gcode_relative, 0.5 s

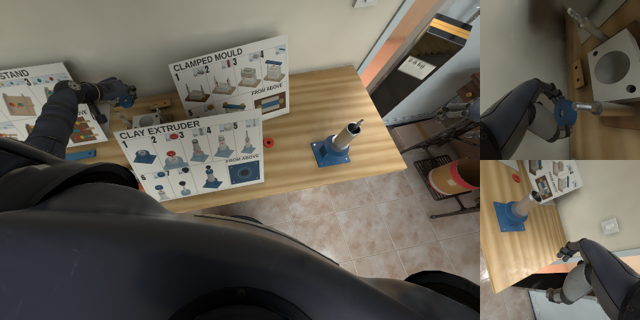R 578 -461 264, 30 -13 -95, 42 91 1, 65, tips 15 7 124, 23 87 125, 6 87 125, -10 40 66, -21 40 60. L 467 620 84, 24 30 -92, -84 54 -4, 49, tips 15 -14 124, 24 -78 126, 6 -78 125, -10 -41 59, -21 -40 53. Base. Head 18 68. Camera 104 18 759, 36 12 -93, 31 -95 0

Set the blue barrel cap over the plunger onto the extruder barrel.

T1 G91 G1 X0.0 Y0.0 Z0.0 A0.0 B0.0 C0.0 S65.2
T2 G91 G1 X6.4 Y-73.1 Z101.0 A-2.7 B-0.1 C-8.0 S34.2
T2 M100 (ring) 0.1 -1.0 -2.2
T2 M100 (little) -0.5 -1.0 -1.1
